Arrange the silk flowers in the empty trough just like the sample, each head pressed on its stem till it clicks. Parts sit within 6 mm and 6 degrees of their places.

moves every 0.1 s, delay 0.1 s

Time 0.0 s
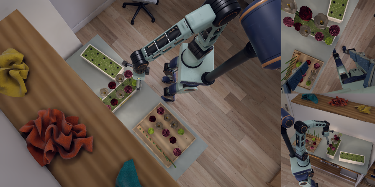C579 R503724317500600500511500599138e574613347

hold
B500498500
B501492500
B503485500
B504478500
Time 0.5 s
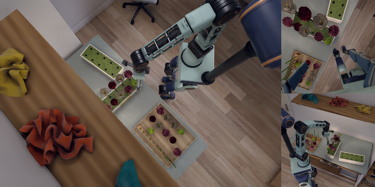C579 R503724319500600500511500599138e574613348

B504473500
B505469500
B505467500
B505468500
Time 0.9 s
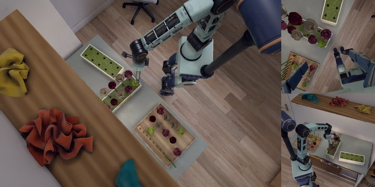C579 R502724330500600500511500599138e573613359

B505470500
B504474500
B503480500
B502487500
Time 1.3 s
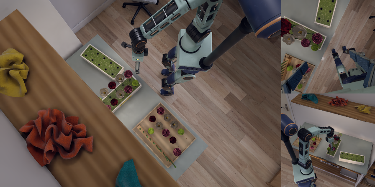C579 R501724345500600500511500599138e573613373

B501494500
hold
hold
hold
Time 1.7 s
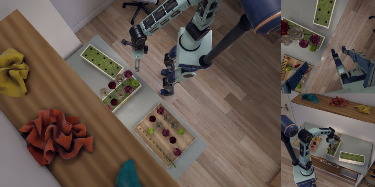C579 R501724347500600500511500599138e573613376

hold
hold
R500503500
R500508500e500508500
R500515500e501516501
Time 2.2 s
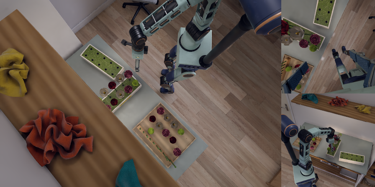C579 R501724347500600500511500599138e572613376

R500520500e500521500
R500525500e499521499
R500525500e498521499
R500521500e500520500
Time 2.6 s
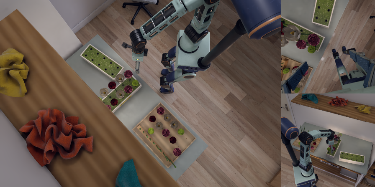C579 R501733347500600500511500599138e572621376

R500520500e501520500
R500519500e501520500
R500519500e500520500
R500520500e500520501
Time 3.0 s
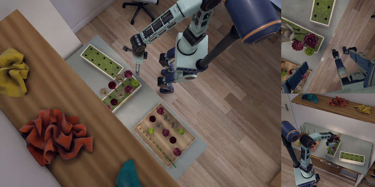C579 R501742347500600500511500599138e572630376

R500520500e500520500
R500520500e500520500
R500520499e500520500
R500519500e501520500
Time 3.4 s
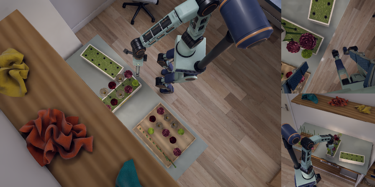C579 R501751347500600500511500599138e572639376

R500517500e502520501
R500512500e503518502
hold
hold
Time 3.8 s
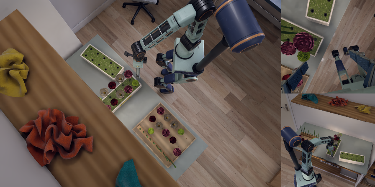C579 R501758347500600500511500599138e573647376

hold
hold
hold
R501500491500497501481
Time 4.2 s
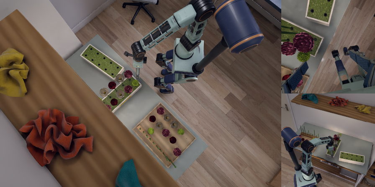C579 R501758347500600500511500599138e573648376

R502497479500493503460
R503493467500489504460
R503490461500486505460
R503490456500483506460
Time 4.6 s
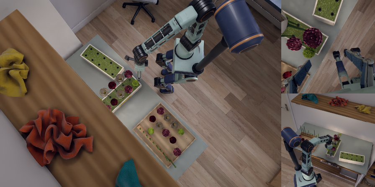C579 R501757341497600500504500600122e573648375

R503491454499482507460
R504494455498483507460
R503497456497483506460
R500500500500500500465
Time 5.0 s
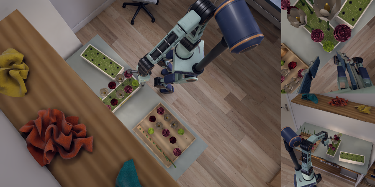C579 R503753320487599497476499597057e574648372

hold
hold
hold
hold
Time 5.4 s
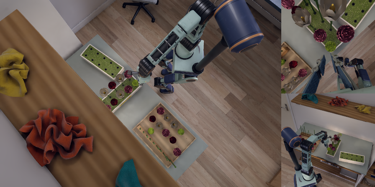C579 R503753320487599497476499597022e574648372

hold
hold
hold
Re497500503
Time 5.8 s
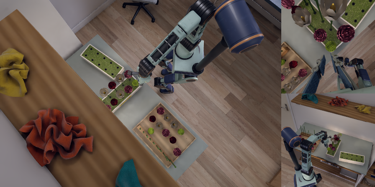C579 R503753319487599497476499597022e574648372

hold
hold
hold
hold
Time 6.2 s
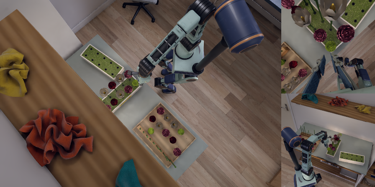C579 R503753320487599498476499597022e573648373

hold
B500500503
B500500510
B500500520
B500500530
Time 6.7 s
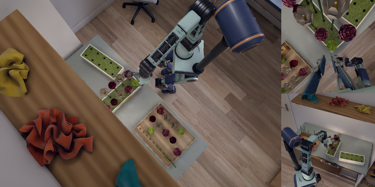C579 R503753318487599497475499597022e573648372

B500500540
B500500549
B500500556
B500500563
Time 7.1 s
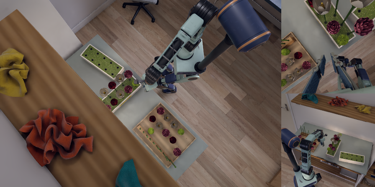C579 R513753306488599496461499592022e575648370

B500500568
B500500573
B500500577
B500500578
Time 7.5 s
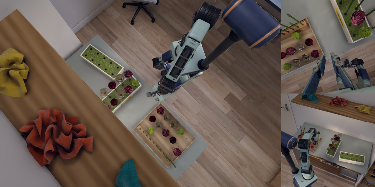C579 R532753290489599493443499582022e578648366

B500500580
B500500579
B500500576
B500500575
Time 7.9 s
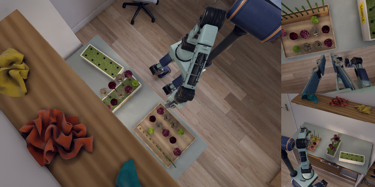C579 R553753279490599491427499568022e583648362

B500500569
B500500565
B500500558
B500500549
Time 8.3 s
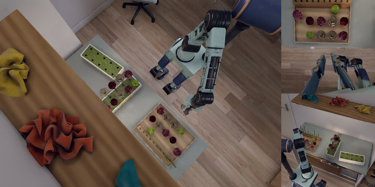C579 R577753272492599489414499551022e588648360

B500500541
B500500532
B500500522
B500500512
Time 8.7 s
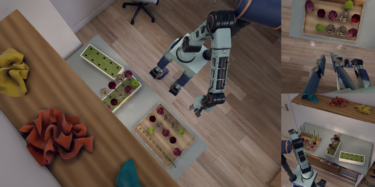C579 R593753271494599488408499538022e591648359

hold
hold
R494500493499498500500 B500500500
R488500484497496501500
